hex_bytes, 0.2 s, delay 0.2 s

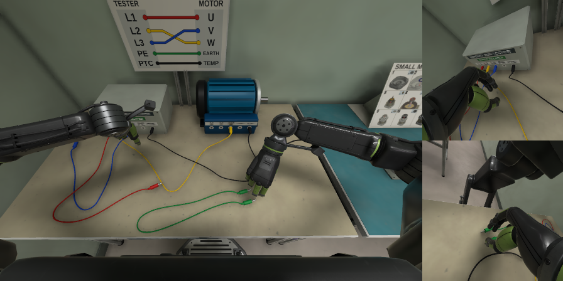R 168 506 197, 2 100 -5, -54 -3 -84, 21, tips 15 29 124, 24 65 125, 7 65 125, -10 40 66, -22 39 60. L -280 443 357, 5 100 5, 63 1 -78, 21, tips 15 -28 124, 23 -65 125, 6 -65 126, -10 -41 66, -21 -39 60. Base. Head 0 52. Camera 585, 0 79 62, 100 0 0

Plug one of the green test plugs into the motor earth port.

7688A786082681E511C7F8008008008008008008008008008008008008008008007FD7FE801800800800C64800800800800800800800800800800800800800800800800800800800800
